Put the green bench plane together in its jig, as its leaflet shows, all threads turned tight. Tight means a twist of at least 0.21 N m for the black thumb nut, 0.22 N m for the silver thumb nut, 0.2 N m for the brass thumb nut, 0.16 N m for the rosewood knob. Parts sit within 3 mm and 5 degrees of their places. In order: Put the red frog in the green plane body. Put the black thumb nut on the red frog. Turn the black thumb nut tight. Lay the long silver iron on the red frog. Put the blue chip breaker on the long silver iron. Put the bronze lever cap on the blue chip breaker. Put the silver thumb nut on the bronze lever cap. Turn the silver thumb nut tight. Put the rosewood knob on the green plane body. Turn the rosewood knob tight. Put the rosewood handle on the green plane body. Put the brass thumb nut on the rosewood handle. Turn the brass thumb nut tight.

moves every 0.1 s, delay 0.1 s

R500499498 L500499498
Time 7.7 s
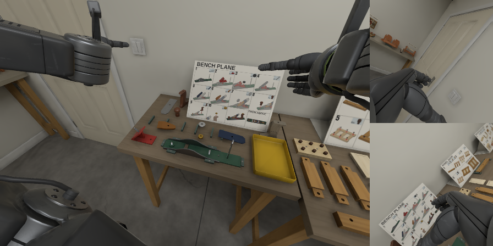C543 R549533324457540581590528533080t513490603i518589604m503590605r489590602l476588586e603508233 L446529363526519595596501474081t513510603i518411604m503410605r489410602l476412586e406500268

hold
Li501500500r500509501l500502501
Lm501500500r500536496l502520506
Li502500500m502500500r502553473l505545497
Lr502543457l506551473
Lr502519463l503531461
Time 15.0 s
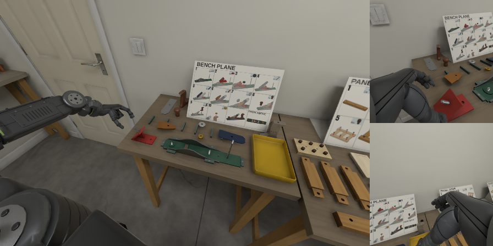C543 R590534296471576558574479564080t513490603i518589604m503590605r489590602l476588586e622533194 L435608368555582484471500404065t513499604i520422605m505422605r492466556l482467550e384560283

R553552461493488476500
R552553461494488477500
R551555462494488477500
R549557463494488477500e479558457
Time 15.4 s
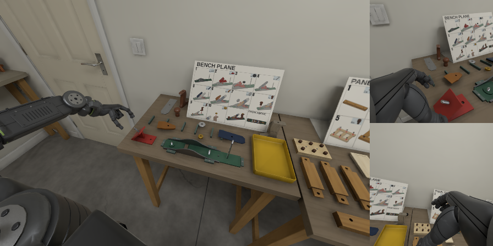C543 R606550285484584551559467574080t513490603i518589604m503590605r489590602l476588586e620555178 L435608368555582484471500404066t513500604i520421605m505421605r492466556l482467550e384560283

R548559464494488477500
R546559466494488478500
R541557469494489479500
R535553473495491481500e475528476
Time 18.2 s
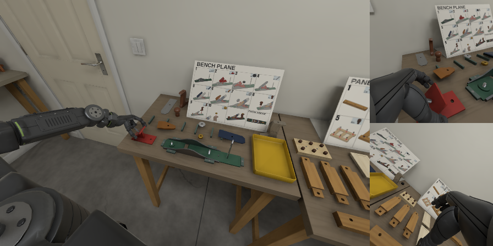C543 R633586267511591541524458587080t513490603i518589604m503590605r489590602l476588586e606574159 L447621367555582483471500404066t513500604i520421605m505421605r492466556l482467550e386560289

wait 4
L499499500
hold
hold
hold
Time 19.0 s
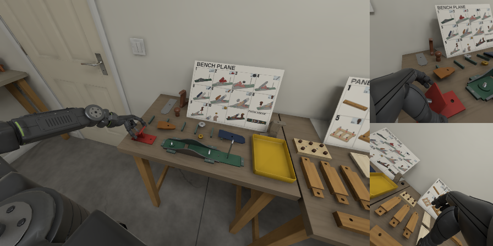C543 R633586267511591541524458587080t513490603i518589604m503590605r489590602l476588586e606574159 L447621367555582483471500404066t513500604i520422605m505421605r492466556l482467550e386560289

Lt500495500i500502500m500503500
L500500499t500493500i500504500m500505500
Lt500493500i500504500m500505500
Lt500494500i500504500m500505500
Lt500494500i500504500m500505500
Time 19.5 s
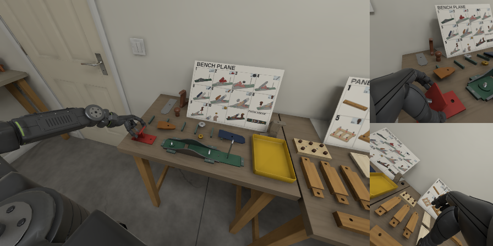C543 R633586267511591541524458587080t513490603i518589604m503590605r489590602l476588586e606574159 L447622367555582483471500404053t513492604i520427605m505428605r492466556l482467550e386560289

Lt500495500i500504500m500505500
Lt500500501i500504500m500505500
Li500504500m500500499
Lt500493500i500502500m500503500r500500499
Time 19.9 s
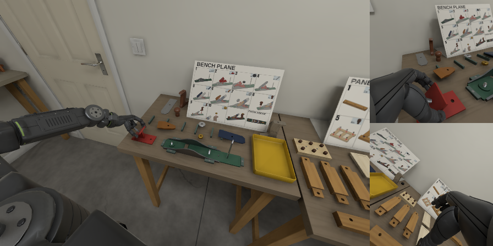C543 R633586267511591541524458587080t513490603i518589604m503590605r489590602l476588586e606574159 L447622367555582483471500404050t513493605i520430605m505430605r492466556l482467550e386560289

Lt501477496i499508499m500509498r500500498l501500498
Lt503465491i499514498m500515497r500500497
Lt503463489i499517498m500517496l501500498
Lt503463488i499519497m499519495r500500497l501500498
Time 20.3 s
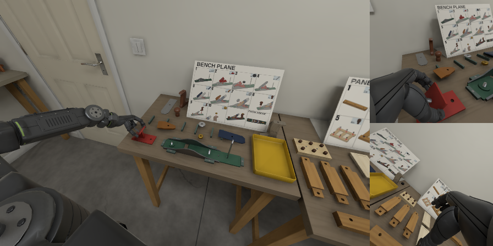C543 R633586267511591541524458587080t513490603i518589604m503590605r489590602l476588586e606574159 L447622367555582483471500404046t513489605i520430605m506430605r492467553l483467548e386560289

Lm499520495
Lr500500498l500500498
Lr500500498l500500498
hold
Lr500500498l500500498
hold
L501492499
L504478498r500499499l500499499
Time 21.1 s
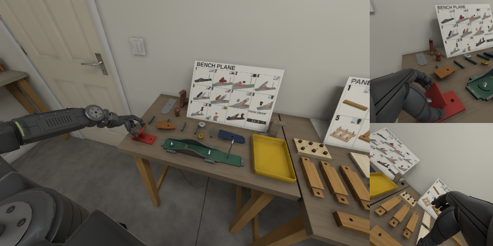C543 R633586267511591541524458587080t513490603i518589604m503590605r489590602l476588586e606574159 L447621367555582483471500404046t512489605i520430605m505430605r492467549l482467544e386560289

L515462495
L529448490e497499491
L544444484
L556447481t506464488r500499499l500499499
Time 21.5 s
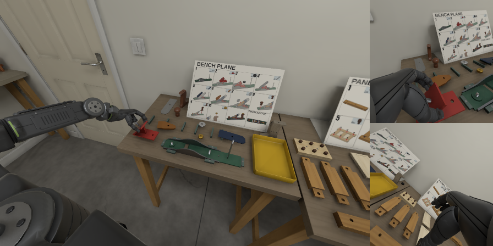C543 R633586267511591541524458587080t513490603i518589604m503590605r489590602l476588586e606574158 L455607365555582483471500404046t511489604i520430605m505430605r492466548l482466544e385559287

L564457479
L570467477
L573476476
L575484475r499499499
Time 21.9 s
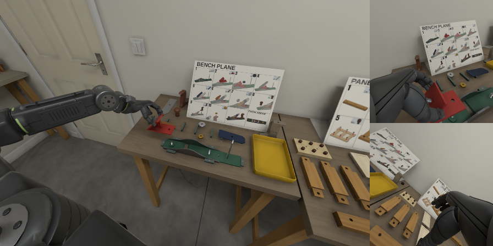C543 R633586267511591541524458587080t513490603i518589604m503590605r489590602l476588586e606574158 L477596358554582483471500404046t512489604i520430605m505430605r492465547l482465543e389558294

L575493475
L575504475501499499500e538496548
L568516477e541499546
L557527480e540503539
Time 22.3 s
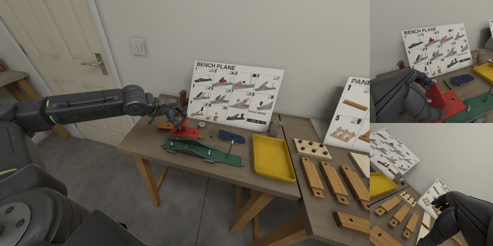C543 R633586267511591541524458587080t513490603i518589604m503590605r489590602l476588586e605574158 L502597350554582484471501404046t512489604i520430605m505430605r491464547l482465543e400557310

L541533485e533508529
R499499498 L524534490e522511518
L510527495e514508510
L502517498e506506504
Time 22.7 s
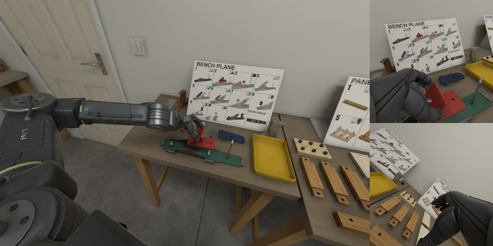C543 R633586267511591541524458587080t513490603i518589604m503590605r489590602l476588586e605574158 L514607347555582484471501404046t513489604i520430605m505430605r491464547l482465543e409560318

hold
hold
hold
hold
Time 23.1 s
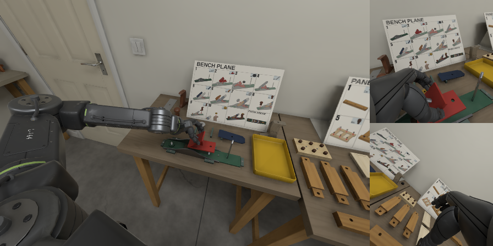C543 R633586267511591541524458587080t513490603i518589604m503590605r489590602l476588586e605574158 L514609347555582484471501404046t513489604i520430605m505430605r491464547l482465543e409560318

hold
L498498499
hold
L498498499
hold
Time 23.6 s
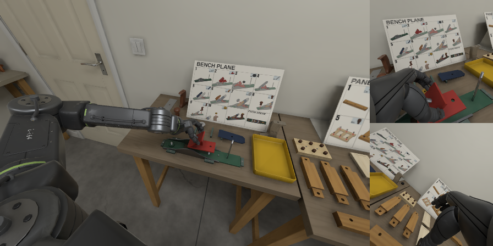C543 R633586267511591541524458587080t513490603i518589604m503590605r489590602l476588586e605574158 L514609347555582484471501404046t513489604i520430605m505430605r491464547l482465543e409560318

hold
L498499499501500500500
L498500498504500500500
L498500497507500499500
L499501496509500499500
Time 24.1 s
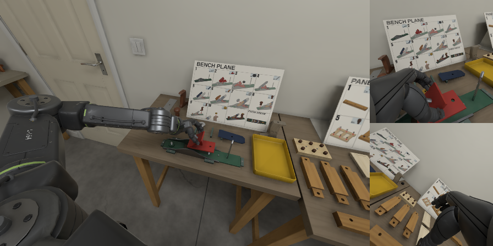C543 R633586267511591541524458587080t513490603i518589604m503590605r489590602l476588586e605574158 L513610347555582486471503404046t513489604i520430605m505430605r491464547l482465543e409561317

L499501496508500499500
L499503497
L499503497
L498502497
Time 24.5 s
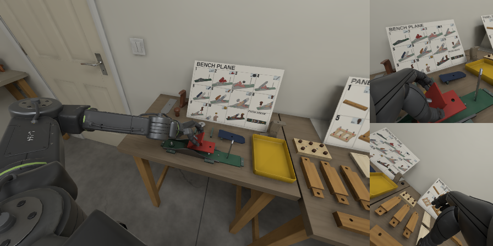C543 R633586267511591541524458587080t513490603i518589604m503590605r489590602l476588586e605574158 L513611346556583493471511405046t513489604i520430605m505430605r491464547l482465543e408562317

L498501497499500501500
L499501500496500501500
L500502502493500502500
L501503504492500503500
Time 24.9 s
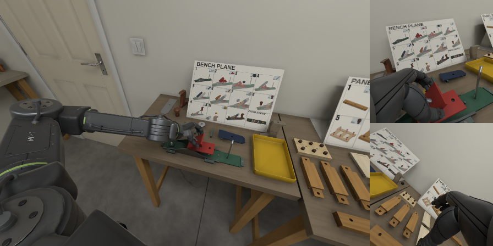C543 R633586267511591541524458587080t513490603i518589604m503590605r489590602l476588586e605574158 L513612346555583491471508405046t512489604i520430605m505430606r491464547l482465543e409562318

L500504503493500502500
L500504502
L499504500
L499504500
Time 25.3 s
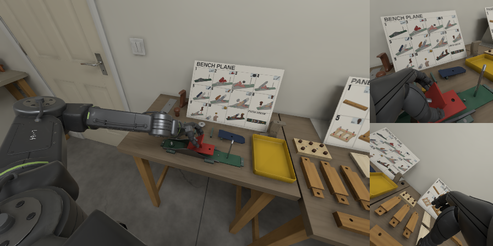C543 R633586267511591541524458587080t513490603i518589604m503590605r489590602l476588586e605574158 L513614347553583484471501404046t512489604i520430605m505430606r491464547l482465543e410562319

L499504500
L499505499
L499505499t506464488i498519497
L499505499
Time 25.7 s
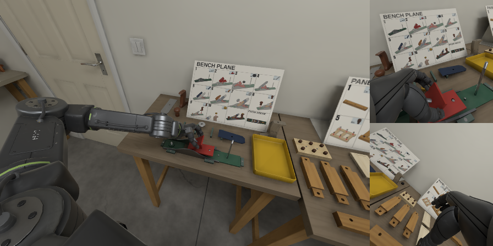C543 R633586267511591541524458587080t513490603i518589604m503590605r489590602l476588586e605574158 L513616347553583484471501404046t513489604i520430605m505430606r491464547l482465543e411563319

L499505499
L499505499
L499505499
L499505499
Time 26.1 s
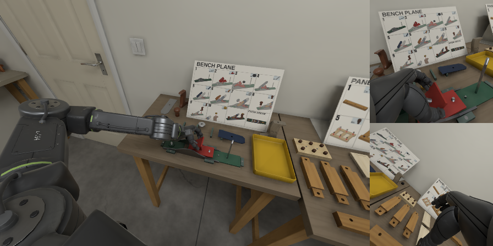C543 R633586267511591541524458587080t513490603i518589604m503590605r489590602l476588586e605574158 L514619347553583484471501404046t514489604i519430605m505430606r491464547l482465543e411564319

L499504499
Lt503464488
hold
hold
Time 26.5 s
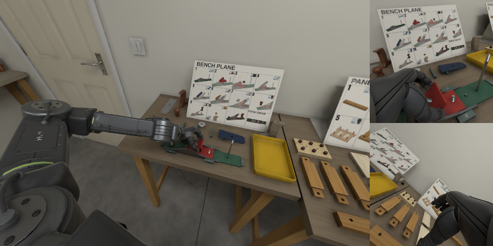C543 R633586267511591541524458587080t513490603i518589604m503590605r489590602l476588586e605574158 L514620347553583484471501404046t513489604i519430605m505430605r491464547l482465543e411565319

L499500499t502481497i500510499m500510498
Lt501500500i500500501m500501500
Lt500501500i500499500m500499500
Lt500501500i500498500m500498500
Lt500501500i500498500m500498500
Lt500502500i500498500m500498500
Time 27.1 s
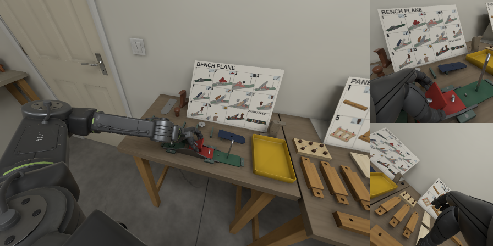C543 R633586267511591541524458587080t513490603i518589604m503590605r489590602l476588586e605574158 L514620347553583485471501404052t513492605i519427606m505428606r491464547l482465543e411565319

Lt500509500i500493500m500493500r500500502l500500502
Lt500508500r500501503l500501502
Lt500505500i500497500m500497500r500502506l501502505
Lt499500500i500501500m500501500r500500504l500501503
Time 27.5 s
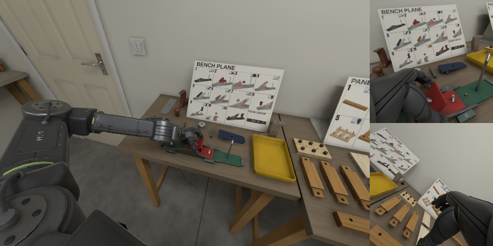C543 R633586267511591541524458587080t513490603i518589604m503590605r489590602l476588586e605574158 L514620347553583485471501404065t513499605i519421606m505422606r491466550l482466545e411565319

Li500502500r500500502
Lr500500502l500500501
Ll501500501
Ll501500501
Lr500500502l500500501
Ll500500501
Ll500500501
Rr500499500
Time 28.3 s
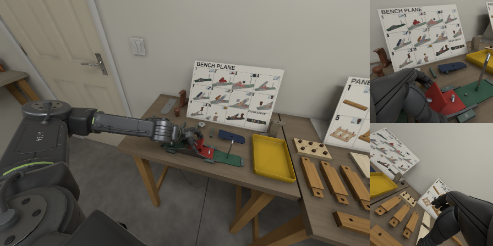C543 R633586267511591541524458587080t513490603i518589604m503590605r489590602l476588586e605574158 L514620347553583485471501404063t512498605i519423606m505423606r491466555l482467549e411565319

Ri501500500m501500500r500483501l501493503 Ll501500501
Ri502500500r501456489l503469505
Rm502500500r502448464l506449488
Rr502466456l505455464
Rr501489467l505479461
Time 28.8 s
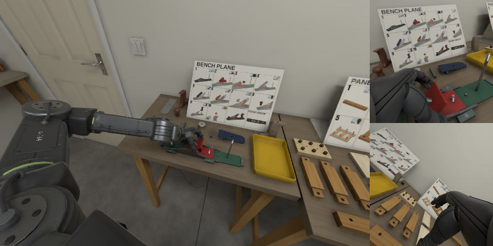C543 R633586267511591541524458587080t513490603i520589604m505590605r491535570l482535574e605574158 L514620347553583485471501404063t512498605i519423606m505423606r491466556l482467550e411565319

Rl501498477
Rl500500494
R499497499t500502501i500495501m500497500r500500498l500500498 L498498500
R499485500t500508501i500489501m500492500 L491488501
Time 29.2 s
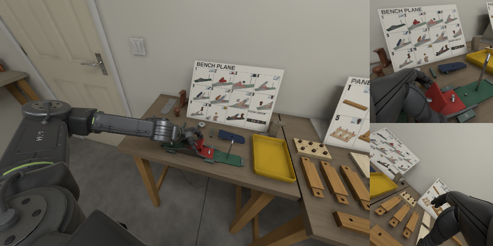C543 R633586267511591541524458587080t513489603i520589604m505590605r491534556l483532552e605574158 L514620347553583485471501404063t512498605i519423606m505423606r491466556l482467550e411565319

R499471503499499500500t500511501i500486501m500488500 L482475504501500501500
R495455513497497500500t500512500i500488500m500488500 L469458507505501501500
R490447526495495499500t500512500i500489500m500488500 L458447509510502502500
R483456545492492498500t500513500i500490500m500488500 L450442510516504503500
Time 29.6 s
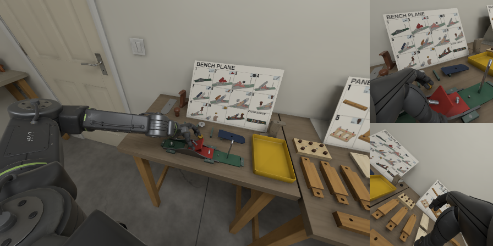C543 R632576269510591539523459589059t513502604i520573606m505576605r491534555l482533551e611568164 L507611349552584487471503404063t512498605i519423606m505423606r491466556l482467550e403560313

R478474559489491497500t500507500i500496500m500495500 L445442510522505505500
R476497568487490498500t500505500i500497500m500495500 L441446510527506506500
R475513570485490500500t500504500i500497500 L437451510530506507500
R476527567484491503500t501516497i500491498m500492498r500500498l500500498e518457576 L432458510529507510500e466506437
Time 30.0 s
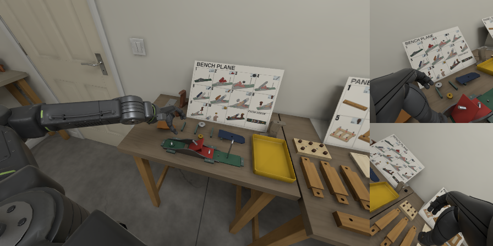C543 R626569288509596528512471595041t513512604i520566606m505567605r491534555l482533551e622551185 L489593353547588506465525410063t512498605i519423606m505423606r491466556l482467550e389558295

R477535564483491504500t500501500i500499500m500499500r500500501l500500499 L430465510527507513500
R481539556484492504500i500503500r500500501 L432478510520508516500
R484540547485493504500m500502501l500500501 L439491509514508516500
R488537534489495503500 L454505506508508514500
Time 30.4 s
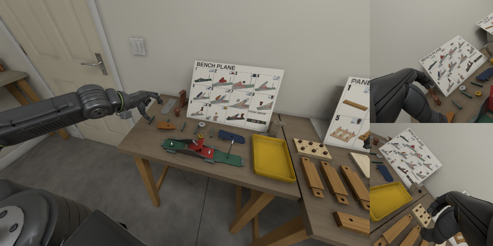C543 R618580308502600509503491600036t513515604i520564605m505565605r492534556l482533550e625541210 L466582357535589528452543423063t512498605i519423606m505423606r491466556l482467550e382559277

R493532522493497502500 L469513504506506510500
R497521510497498501500 L483512501504503506500
hold
hold
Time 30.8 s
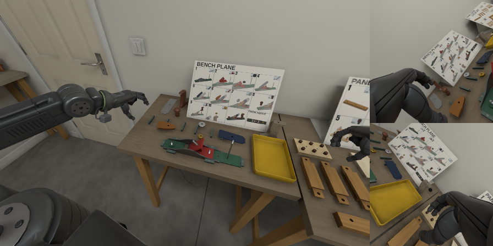C543 R615590316500600500499500600038t513514604i520565605m505565605r492534556l482533550e624542218 L455586358527591533443542430063t512498605i519423606m505423606r491466556l482467550e380558271

R500500499
L500500499
hold
hold
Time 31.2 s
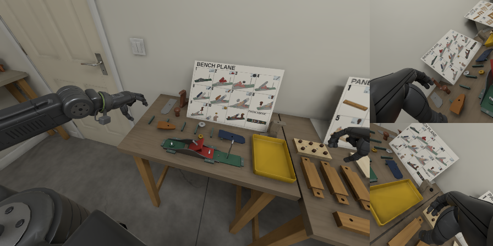C543 R615590316500600500498500600038t513514604i520565605m505565605r492534556l482533550e624542218 L455586358527591533443542430063t512498605i519423606m505423606r491466556l482467550e380558272

hold
L501499498
hold
L501500499
hold
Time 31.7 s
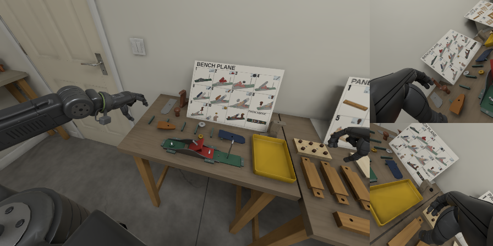C543 R615590316500600500498500600038t513514604i520565605m505565605r492534556l482533550e624542218 L455586358527591533443542430063t512498605i519423606m505423606r491466556l482467550e380558272

hold
L500499499
hold
B503502501
B512509502
B524518505
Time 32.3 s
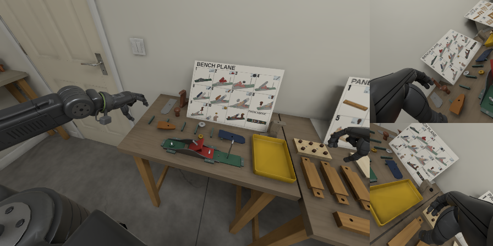C543 R615590316500600500498500600038t513514604i520565605m505565605r492534556l482533550e624542221 L455586359527591533443542430063t512498605i519423606m505423606r491466556l482467550e380558274

B536526507
B543532509
B547535510
B546534510
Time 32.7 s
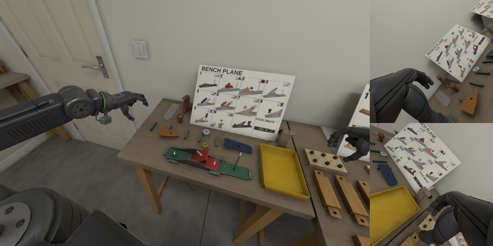C543 R615590316500600500498500600038t513514604i520565605m505565605r492534556l482533550e624542222 L455586359526591533443542430063t512498605i519423606m505423606r491466556l482467550e380558275

B541530509
B532524507
B520515504
hold
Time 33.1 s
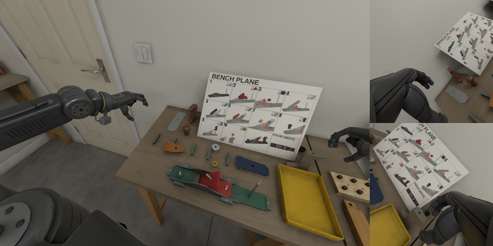C543 R615590315500600500499500600038t513514604i520565605m505565605r492534556l482533550e624542217 L455587358527591532443542429063t512498605i519423606m505423606r491466556l482467550e380558271

hold
hold
hold
hold
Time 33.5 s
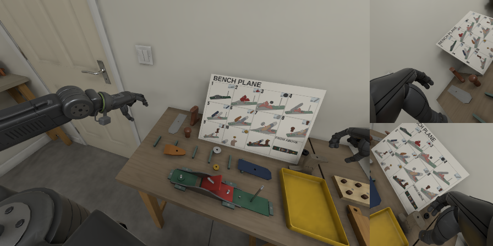C543 R615590316500600500499500600038t513514604i520565605m505565605r492534556l482533550e624542219 L455586358527590533443543430063t512498605i519423606m505423606r491466556l482467550e380558273

hold
hold
hold
hold
